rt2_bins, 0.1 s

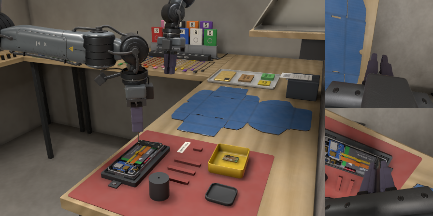R 350 -126 75, 0 -1 -100, -55 83 -1, 12. L 269 248 126, 0 -17 -99, -100 -1 0, 10. Base. Camera 754 -761 426, -42 83 -37, 89 45 -2

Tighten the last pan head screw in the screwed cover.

0 128 128 129 128 128 170 255 128 128 128 128 128 128 228 128 128 128
